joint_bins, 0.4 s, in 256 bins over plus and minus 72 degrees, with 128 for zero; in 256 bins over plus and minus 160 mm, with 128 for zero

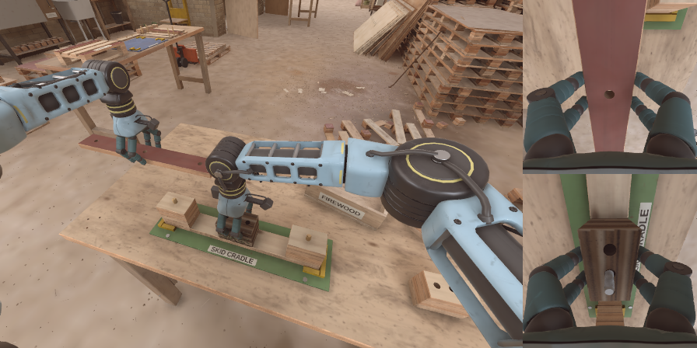R joints 95 -6 -103 75 -82 78 90, 424 112 83, 0 0 -100, -99 17 0, 51, tips 19 -34 130, 19 34 131, -19 34 131, -19 -34 131. L joints 110 47 -120 57 109 -85 -5, 575 420 166, 0 0 -100, -98 18 0, 51, tips 19 33 130, 19 -34 131, -19 -34 131, -19 33 131. Torso joints 711. Base. Camera 136 13 563, 70 9 -71, 13 -99 0

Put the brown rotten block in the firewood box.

138 130 137 129 135 139 127 84 128 128 128 128 128 128 128 128 128 128 128 128 128 128 128 128 128 128 128 83 128 128 128 128 128 128 128 128 128 128 128 128 128 128 128 128
